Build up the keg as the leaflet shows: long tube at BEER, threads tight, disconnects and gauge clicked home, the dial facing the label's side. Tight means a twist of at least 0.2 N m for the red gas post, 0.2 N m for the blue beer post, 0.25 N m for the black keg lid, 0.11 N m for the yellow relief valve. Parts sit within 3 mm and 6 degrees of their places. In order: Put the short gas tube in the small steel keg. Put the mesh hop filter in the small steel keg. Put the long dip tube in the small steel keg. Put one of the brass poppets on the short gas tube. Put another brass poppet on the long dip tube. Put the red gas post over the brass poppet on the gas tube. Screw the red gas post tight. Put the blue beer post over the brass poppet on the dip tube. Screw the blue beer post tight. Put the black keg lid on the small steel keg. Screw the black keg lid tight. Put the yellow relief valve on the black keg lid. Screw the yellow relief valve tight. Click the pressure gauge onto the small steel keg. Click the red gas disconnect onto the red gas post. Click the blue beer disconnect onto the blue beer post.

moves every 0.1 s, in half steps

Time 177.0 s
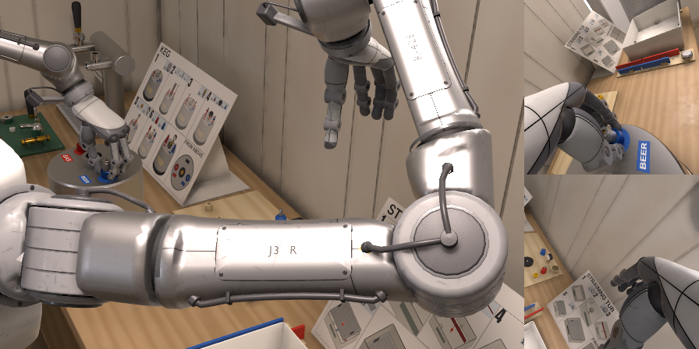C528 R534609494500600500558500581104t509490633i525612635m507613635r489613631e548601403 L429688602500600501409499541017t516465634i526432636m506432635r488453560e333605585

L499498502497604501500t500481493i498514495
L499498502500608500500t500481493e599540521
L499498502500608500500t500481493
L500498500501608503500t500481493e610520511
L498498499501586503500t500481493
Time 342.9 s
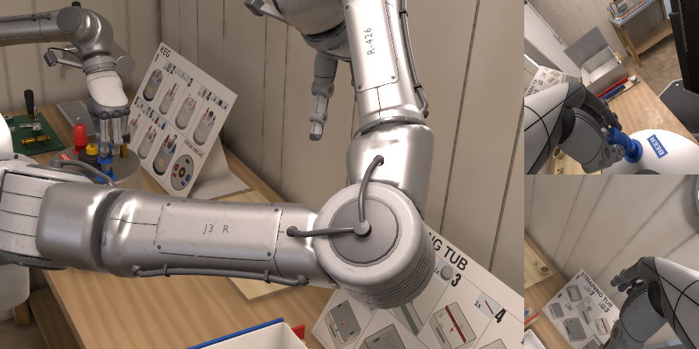C528 R532609498500600500571500571104t509490633i525612635m507613635r489613631e530601407 L429675603497600498449501586017t516467634i526434635m507434635r489454560e335629618

L497508498t501472489
L497508498t501472489
L498508499t501472489
L499508497t501472489
L498508499t501472489
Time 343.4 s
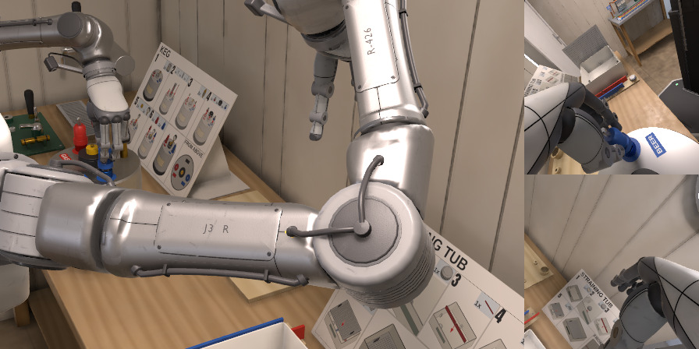C528 R532609498500600500571500571104t509490633i525612635m507613635r489613631e530601407 L429678602497600498450501586017t516467634i526434635m507434635r489454560e335630618

L498508499t501472489
L498508499t501472489
L498506499t502472489
L498504499t502472489
L498504499t502472489
Lt502472489
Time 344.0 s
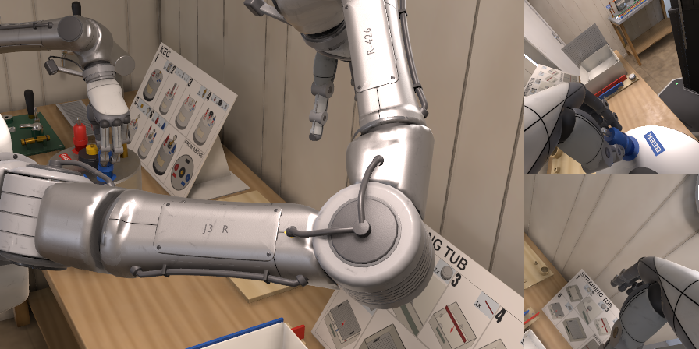C528 R532609498500600500571500571104t509490633i525612635m507613635r489613631e530601407 L429680602497600498449500586017t516467634i526434635m507434635r489454560e335631618

L498498499t502472489
Lt502472489
Lt502472489
Lt502472489
Lt502472489
Lt502472489
L498500499t502472489
L498504499t502472489
L498508499t502472489
L498512499t502472489
